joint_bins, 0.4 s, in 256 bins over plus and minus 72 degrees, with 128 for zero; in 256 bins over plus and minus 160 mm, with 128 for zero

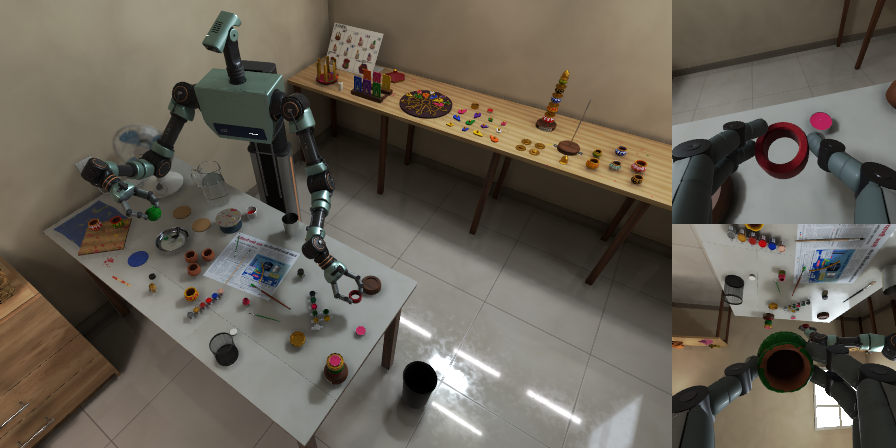R joints 38 21 90 79 -101 -146, 586 -166 382, 16 84 -53, -99 16 -5, 37, tips 0 -27 146, 12 26 146, -12 27 147. L joints 19 23 67 -29 -61 150, 586 597 109, 35 74 -57, 84 -52 -16, 39, tips 0 29 146, 12 -23 146, -12 -32 147. Torso joints 766. Base. Camera 1410 788 1377, -66 -20 -72, -25 97 -3

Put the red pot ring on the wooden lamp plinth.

128 128 129 128 128 128 44 128 128 128 128 128 128 128 128 128 114 133 144 134 126 126 49 128 129 128 128 128 128 128 128 128 128 128 128 128
